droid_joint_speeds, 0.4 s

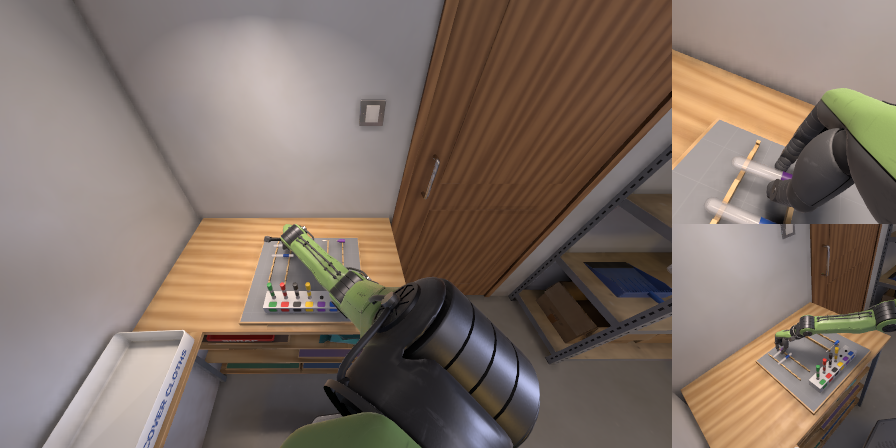R joints 26 21 59 -45 53, 647 -401 58, 30 13 -95, 64 -76 10, 3, tips 15 32 124, 16 57 125, 6 44 72, -10 41 64. Torso joints 798. Base. Head -51 44. Camera 103 -64 757, 45 -56 -69, -78 -63 0

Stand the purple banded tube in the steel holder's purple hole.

[-0.71, 0.26, 0.92, 0.39, -0.28, 1.00, 0.000, 0.000, 0.000, 0.000, 0.000, 0.000, 0.000, 0.000, 0.000, 0.000, 0.000, 0.000, 0.000, 0.000, 0.000, 0.000, 0.00, 0.00]
